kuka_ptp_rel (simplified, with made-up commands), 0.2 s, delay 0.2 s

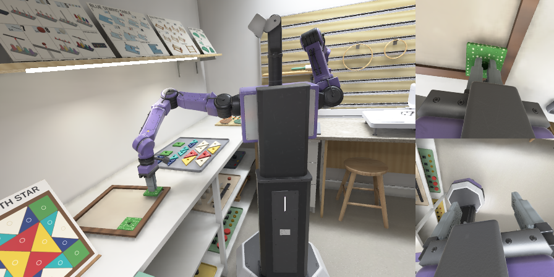R joints 162 -13 -27 98 45 -86 -4, 474 -346 323, 0 0 -100, 0 -100 0, 94. L joints 134 71 -108 103 102 -75 -72, -184 589 46, 0 0 -100, 99 -15 0, 12. Torso joints 709. Base. Camera -1068 179 564, 94 14 -32, 11 -99 -11

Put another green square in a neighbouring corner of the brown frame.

L: PTP_REL {A1 0.01, A2 -0.12, A3 0.42, A4 0.47, A5 0.01, A6 0.59, A7 -0.53}
L: GRIP(0.0)
